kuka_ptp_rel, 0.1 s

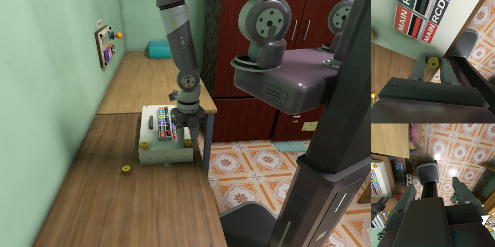R joints -8 17 -8 123 0 48 8, 387 -144 370, 0 0 -100, 0 -100 0, 94. L joints 61 19 69 106 0 -13 115, 147 344 75, 0 -1 -100, -8 -100 1, 38. Torso joints 824. Base. Camera -372 630 502, 75 -40 -52, -46 -89 2

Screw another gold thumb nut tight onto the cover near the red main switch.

L: PTP_REL {A1 0.16, A2 0.36, A3 -0.49, A4 0.00, A5 -0.98, A6 0.31, A7 11.93}
